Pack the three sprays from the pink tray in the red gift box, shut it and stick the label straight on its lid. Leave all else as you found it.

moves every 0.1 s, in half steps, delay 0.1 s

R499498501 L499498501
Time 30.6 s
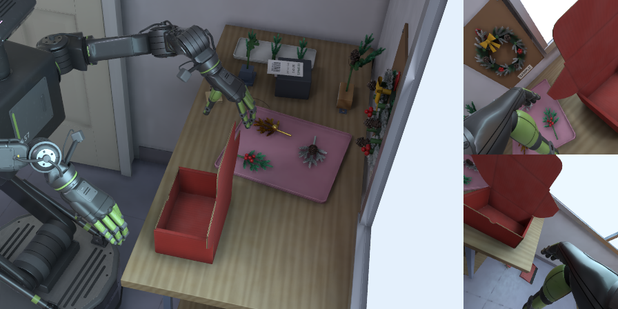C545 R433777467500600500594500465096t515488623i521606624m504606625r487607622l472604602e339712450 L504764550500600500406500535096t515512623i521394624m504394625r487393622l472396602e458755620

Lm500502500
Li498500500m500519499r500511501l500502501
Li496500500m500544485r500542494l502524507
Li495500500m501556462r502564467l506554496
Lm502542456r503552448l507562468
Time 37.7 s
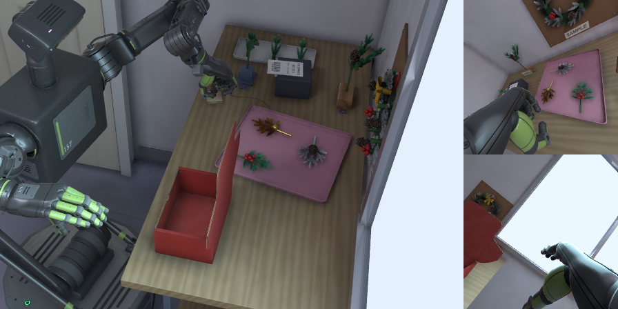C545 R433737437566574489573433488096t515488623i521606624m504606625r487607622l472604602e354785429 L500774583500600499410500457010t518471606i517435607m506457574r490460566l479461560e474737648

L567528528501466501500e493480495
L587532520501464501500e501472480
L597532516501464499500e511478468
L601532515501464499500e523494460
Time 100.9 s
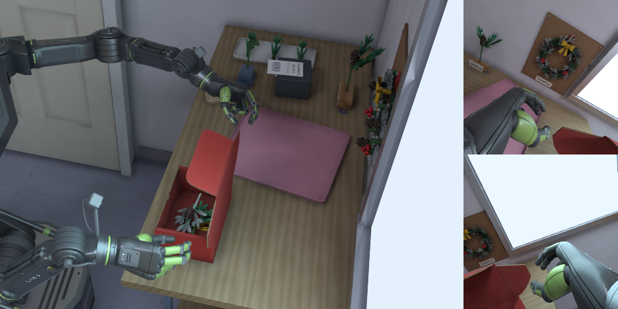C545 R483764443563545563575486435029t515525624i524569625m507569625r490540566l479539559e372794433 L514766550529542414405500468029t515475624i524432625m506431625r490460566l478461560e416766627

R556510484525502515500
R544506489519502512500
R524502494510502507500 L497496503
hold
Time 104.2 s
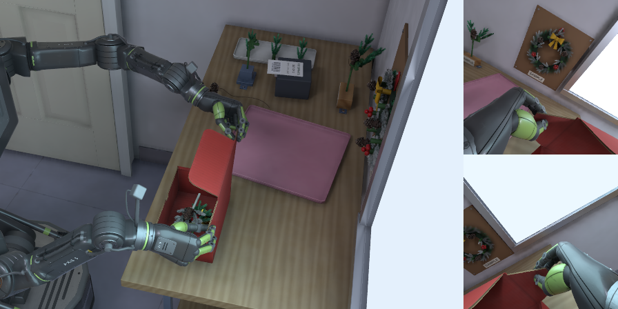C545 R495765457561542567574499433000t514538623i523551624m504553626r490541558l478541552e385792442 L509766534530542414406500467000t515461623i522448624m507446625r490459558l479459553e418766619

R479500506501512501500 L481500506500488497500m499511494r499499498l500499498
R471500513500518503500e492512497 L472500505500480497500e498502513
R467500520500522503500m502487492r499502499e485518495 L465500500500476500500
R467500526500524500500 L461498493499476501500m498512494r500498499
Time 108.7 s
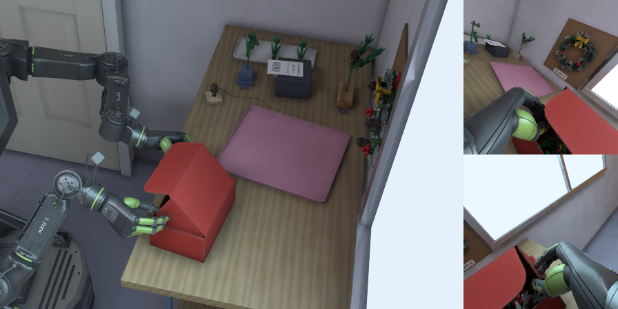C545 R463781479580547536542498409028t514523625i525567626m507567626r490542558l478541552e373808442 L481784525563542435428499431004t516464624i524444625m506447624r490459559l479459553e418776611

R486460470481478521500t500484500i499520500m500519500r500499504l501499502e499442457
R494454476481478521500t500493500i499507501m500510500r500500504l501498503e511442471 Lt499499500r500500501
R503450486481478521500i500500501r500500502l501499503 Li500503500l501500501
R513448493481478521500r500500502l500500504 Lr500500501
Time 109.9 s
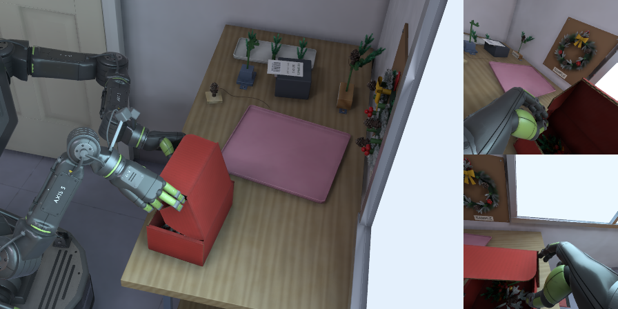C545 R470758478531589533582493443073t515502624i524591626m506591626r490540566l478539559e393774445 L481785524562543434428499431000t515462624i523446625m506447625r490459563l479461557e418776611

R499498501500500500500i500499500 Lt500496500
R497498500 Li499502499m500502499
Lt500497499i499502499m500502499r500500499l500499498
Rt500502500i500498500m500498500 Lr500500498l501500498
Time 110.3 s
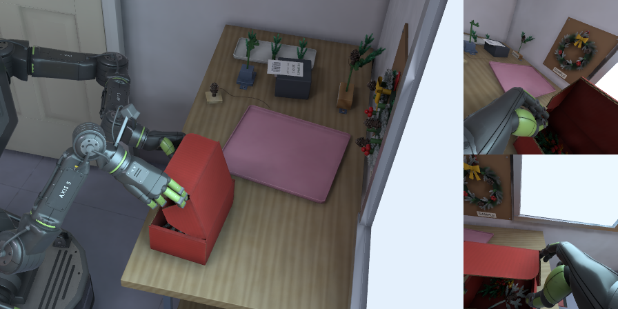C545 R470758478530590532582493443073t515502624i524590626m506591626r490540566l478539559e393773445 L481784524562543434428499431000t515459625i523449625m507449625r490460566l479461559e418776611

R493500495503504497500t500512500i500489500m500488500 L491496505t500500499i500499500m500499500
R485502487506510492500i500489500 L483494511t500507500i501491501m500491500r499500500l500500501
R475504479510516488500t500511500i500489500m500488500 L477490513t500514500i501486501m500485500r500500502
R470506473513522485500t500510500i500488500m500487500 L473486515t500515500i500484500m500484500
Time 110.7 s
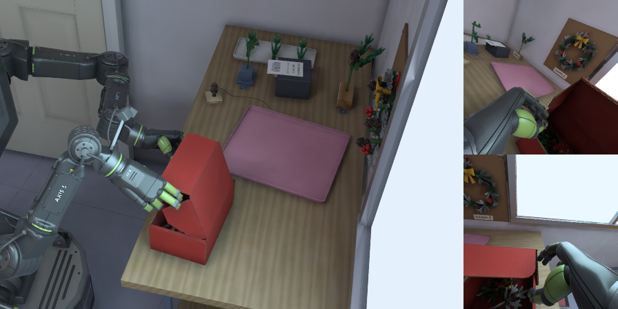C545 R467759475537586534577492437050t515514625i524579626m506579626r490540566l478539559e390777442 L479784526562543435428499431008t515465624i524442626m507441625r490460565l479461559e418776613

R470510473515524484500t500509500i500490500m500494500 L481478518501504501500
R471514481516524482500t500509500i500494500m500494500 L495470521506510503500
R472520490516522482500t500501499m500497499 L505470520506512503500
R472524496515522484500t500500499i500499500m500498500 L508476517503508503500e498480521
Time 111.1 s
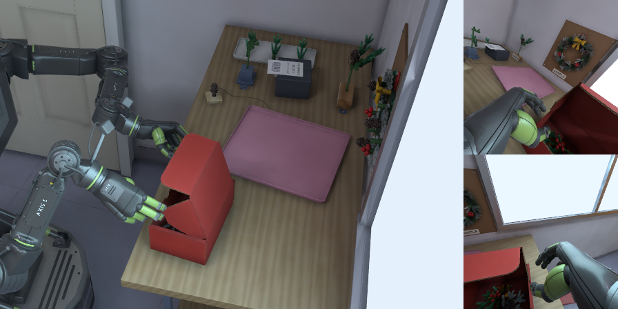C545 R462763470554576536564491423032t515523624i524570626m506570626r490540566l478539559e382786437 L477778530558546432424500435029t515475624i524431625m507431625r490460566l478461559e418774619

R473528503513524482500t500502499i500498499m500498499 L505484509501504501500e500482511
R474532510513524482500t500503500r500500498l501501499 L501492504501502501500e500494503
R481534515515524484500l501501498
R487532518515524484500t500498500i500501500m500501500r500500501l500500501
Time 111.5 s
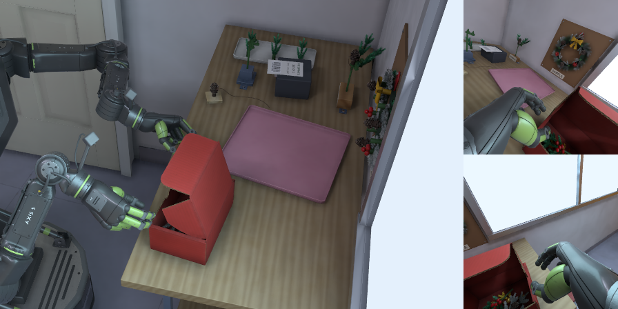C545 R457769471570563532547492412029t515524624i524568625m506568625r490540565l479539558e376795436 L477777530556547432423500437029t515475624i524431625m507431625r490460566l478461559e417772620

R496530523515522484500t500501500i500500501m500499500r501500500l500500501
R508528523515522484500t500500501i500502500m500501500r500500501
R513522523513520485500t500503500i499500500m500499500r500500499l501500499
R513516520510516488500t500501500i499500500m500501500r500500501l500500501
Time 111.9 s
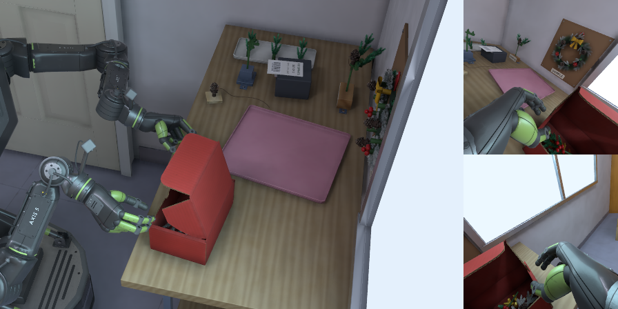C545 R459775476582550526531498405029t515525624i524569625m506569625r490540565l479539559e377803442 L478777531556547432423500437029t515475624i524431625m507431625r490460566l478461559e417772620

R509508513507510493500i500500501m500500501l500500501e508510514
R503502506503504497500t500499500r500500501l500500501
hold
hold
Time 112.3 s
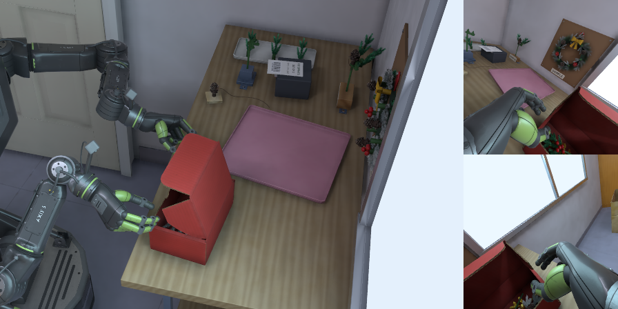C545 R461777477585547523526500404029t515525624i524569626m506569626r490540566l479539560e378804444 L477777531556547432423500437029t515475624i524431625m507431625r490460566l478461559e418772620

R508494500 L507494496
R521488499t500504500i500493499m500494499 L519490491501502499500t500496500i500505500m500505500
R530486497500502500500 L527488485
R536484494i500494500 L533486486t500496500i500505500m500505500
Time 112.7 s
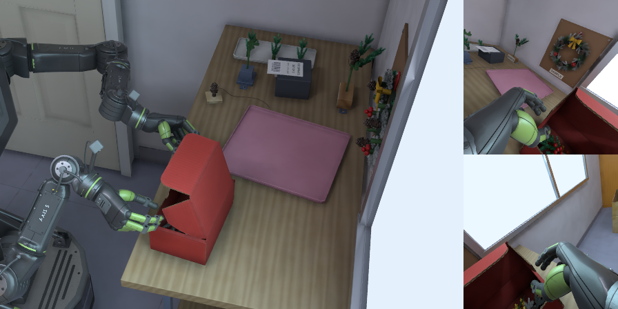C545 R465775476585547523526500403022t515527624i524564625m506565625r490540566l479539560e381803445 L481775528555547431422500437023t515473624i524435625m507434625r490460566l478461559e418771617

R538484494t500504500i500497500m500497500 L535484484t500496500i500504500m500504500e505486473
R537484496i500496500m500496500 L535482484i500505500m500505500e504484477
R531486495t500503501i500494500 L529484487t500497500i500505500m500505500
R524488497t500504500m500496500 L522488491t500497500i500505500m500505500
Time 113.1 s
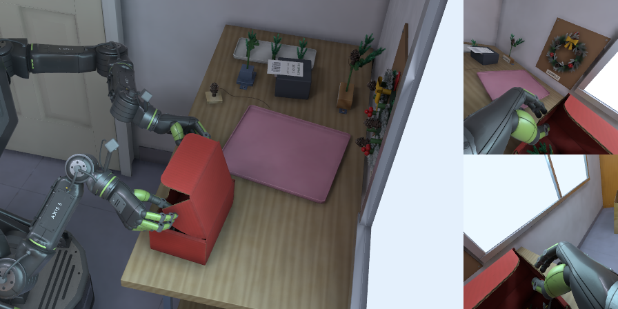C545 R473772475585547523526500403014t515531624i524560626m506560625r490540566l479539560e385801448 L489772525555547431422500437014t515469624i524440625m507440625r490460566l478461559e419768612

R511492500t500504500i500501500m500496500 L510492496t500496500i500501500m500505500
Rt500506500m500496501 Lm500505500
Rm500496500 Lt500496500i500499500m500505500
Rt500505500m501500500 Lt500496500m500505500
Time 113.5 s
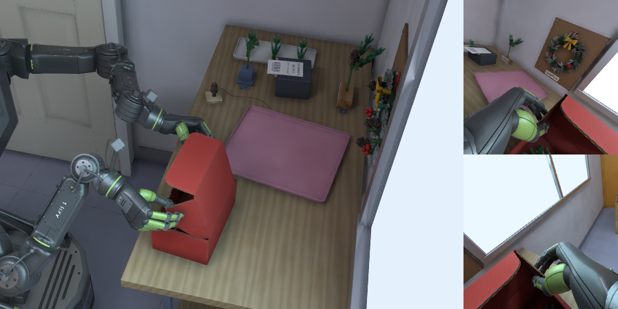C545 R475772474585547523526500403006t515537625i524561626m506556626r490540566l479539560e386800448 L491772524555547432422500437007t515465624i524441626m507445626r490460566l478461559e419768611

Rt500505500m500500499 Lt500498501m500500499
Rt500505500 Lt500495499i499504499m499504498r500500499
Rt500503498i500498499m499497499 Lt501489496i499507498m499508496r500500497l501500497
Rt500508496i499495498m499494498r500500498l500500498 Lt501485494i498510497m499511495
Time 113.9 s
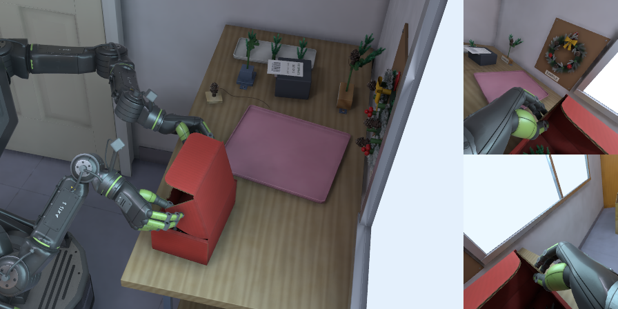C545 R475772474585547523526500403003t515541624i524561625m506557625r490540566l479539560e386800448 L491772524556547432422501437002t516461624i523442625m507445626r490460564l479461558e419768611

Rt501512494i499492497m499491496r500500497l501500497 Lr500500497
Rt501515494i499492498m500490496 Lt501487495i499508497m499512494r500500497l501500498
Rr500500497l501501497 Lr500500497l501500498
Rr500500497 Lr500500497l500500498
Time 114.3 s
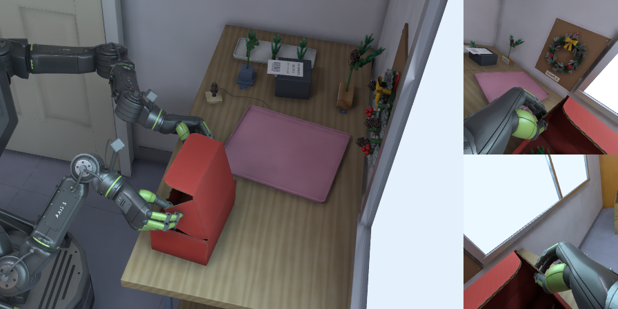C545 R475772474585547522525500403001t516542623i524559625m507557625r490540562l479540556e386800448 L491772524556547432423501437001t516461623i524444625m507446626r491460561l479461555e419768611

Rt501513495l500500498 Lr500500497l500500498
Rm499491496r500500497l500500498 Lt500488496m498510496l500500498
R502498517500502497500t500511496i498494498l500500498 L491500487496498498500t499489496i499506498r500499498l500499498
R503502530502508496500 L484502474494492497500t499490496
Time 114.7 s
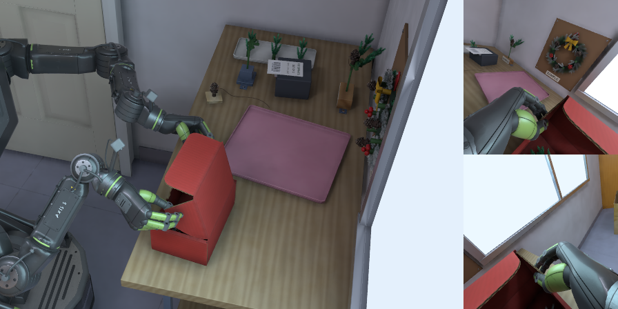C545 R475772474586547520523500403001t516542623i524559625m506557625r490540560l479540554e386800449 L491772524558546433424501435002t516461624i524444625m507446626r491460558l479460553e419768610

R499508531502510496500t500510496i499494498m499492496r500501498l500501498e515504522 L483510475494492497500i499505498r499499498l500499499
R495516527502506496500i499494498r500501498 L481518485494494497500t499489496m499509495r499499499l500499499
R491524519502502493500l500501498 L479524492494498497500
R487528515502498493500t499510497m500490496r499501498 L480528496493502495500t499490497m499510495r500499499l500499499
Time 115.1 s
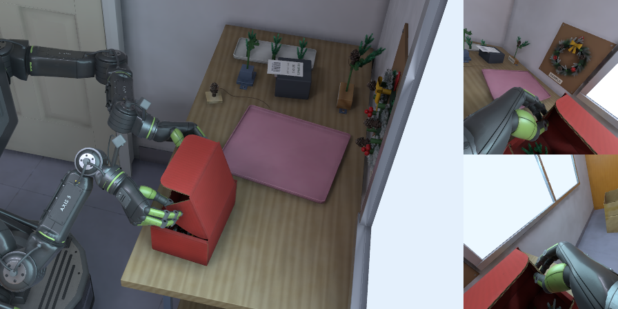C545 R474775477590542513515499401003t516541623i523560625m506558625r491541557l478541552e387803452 L488775522564542436429500429004t516462623i524442625m506445626r490459557l478459552e419771606

R488530511503492494500 L486530499494508497500m499511495r500499499e496520523
R493530507502488496500 L490530501496512498500r500498499
R494528505502488496500r500502499l500501500 L491530503496512498500
R494528505503486497500 L493530504496514498500
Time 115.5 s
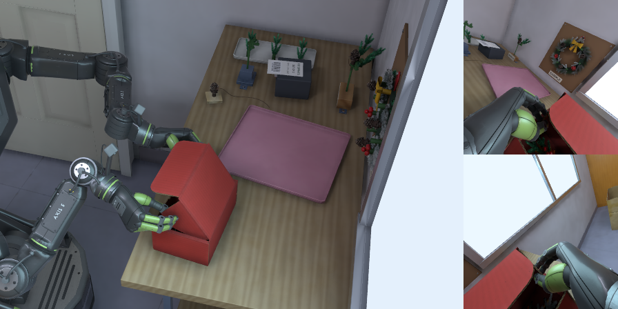C545 R472780478591538517519499402004t514540624i523560625m507558626r490542556l478541551e381807449 L486780523563538432426500433004t515463624i524442625m505445626r490457556l478458551e418775611

R494526503501488499500 L494526503496512498500
R494524503501490499500t502511496i499494498 L496524501496510498500
R498516504 L496516498e494524511
R500508506 Le497514503
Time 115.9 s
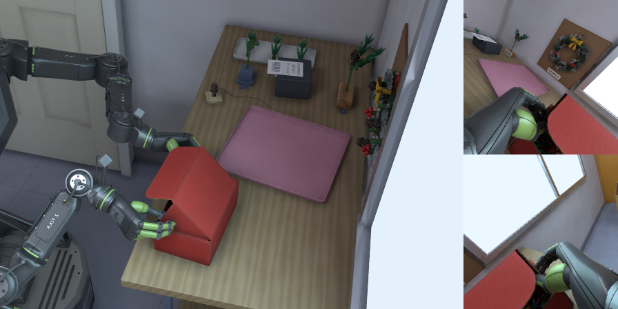C545 R471784477591536522524499403004t515540624i523560625m507559626r490543556l478542551e376810447 L486785524560535428423500436005t515464624i524442625m505445626r490457556l478458551e417780614

R500504506
hold
Rt502509497i500496499m499491496 Li499505498m500509495
Rt501504499i500498500m499496499 Lt500490497i499505499m500509496
R497502506t500499500i500501500m500501500 Lt500491497i499504499m500508496
R486500508t499497500i499503500m500503500 Lt500492497
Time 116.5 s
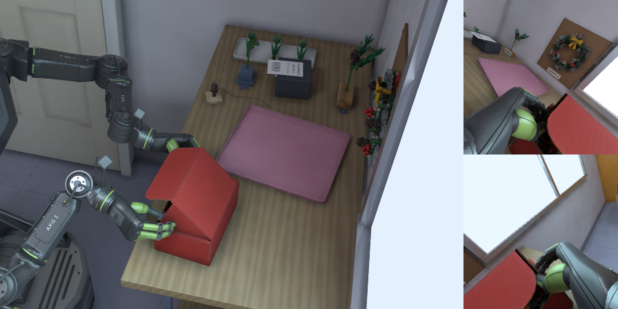C545 R471784478590536523524499403006t515539624i524561626m507559627r490543556l478542551e376810446 L486785524560535428423500436005t515464624i524442625m506445626r490457556l478458551e417781614

R473500512t499495500i499504500m500505500e490500490 Lt499492498m500508496
R463492507497494503500t500483500i500514500m500515499r500498504l501498502 L496500498500500500500t499493498
R458482498493490507500t500473501i500527499m500524499r500499504l500499503 L494500500500494500500i499503499e499512487
R462472483488486514500t500470500i500533498m500527499r500498507l501498505 L496500501500492500500t500495498e498518483
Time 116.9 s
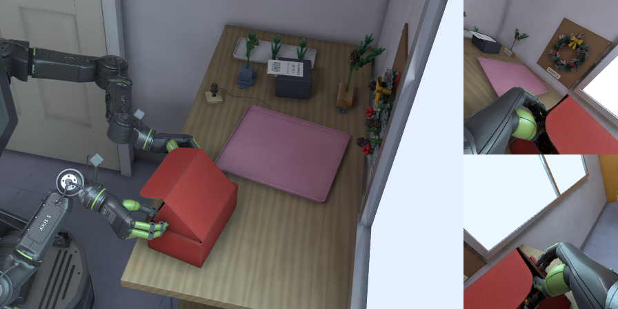C545 R463783479588539526529498404035t515524624i523576626m507574626r490542559l478541553e373809443 L485785523561535429424500435002t515462624i524444625m506446625r490457556l478458551e417782613

R471466469484482521500t500479500i500517499m500518499l500499503 L499500501500490500500e498518483
R480460467482478522500i500503500m499508500r500500504 L499500501500490500500i500501500r500500501l500500501e499512482
R485458473481478523500r500500502l500500502 L497498503500490500500
R495454480481478523500r500500502 L497498503499490501500m500505498
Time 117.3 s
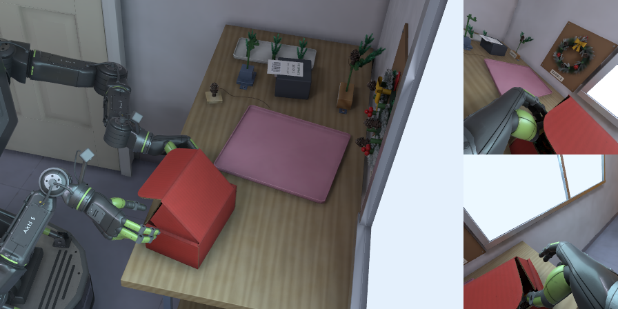C545 R458775471574559532546491412073t515503624i523592625m506591626r490541564l478540557e370798433 L485785523567535434430500429001t515462623i524444625m506447625r490457557l478458552e417784609

R505450487482478522500 L500498503499490501500t499496499
R513446493481478521500r500500502l500500502 L500498503500492500500t499497499i500499500m500504498r500501501l501501501
R517446501479478522500 Lt499498500i500501500m500502499r500501502l501501502
R521452508481478523500 Lr500501502
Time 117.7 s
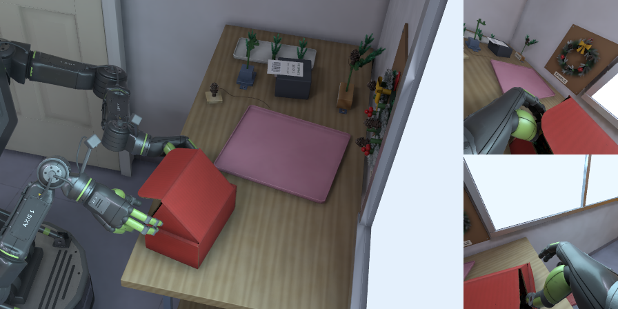C545 R460766470559573534560488421073t515503624i523591625m506591626r490541566l478540559e377786433 L485785523569535437433500426002t515463624i523444625m507448625r490458558l478459553e417784606

R522458515482478522500l501499501 Li500501500r500501502
R523468522481478521500 Lt500496499l500500501
R524478529479478522500
R527490538479480522500
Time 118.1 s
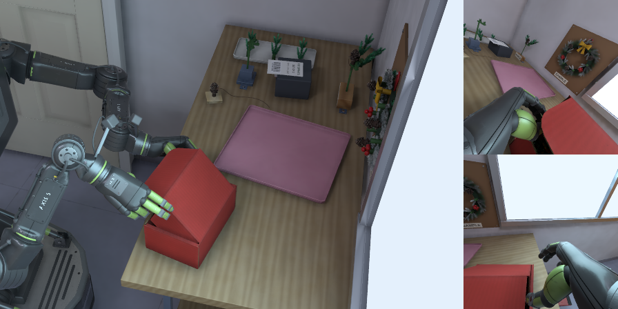C545 R465760474539587530575489434073t515503624i523591625m506591626r490541566l479539560e387776439 L485785523569535437433500426002t515463624i524445625m507448625r490459560l478459554e417784606

R529498546481480521500
R531502548481478521500
R529504549482478522500
R528506551482478522500
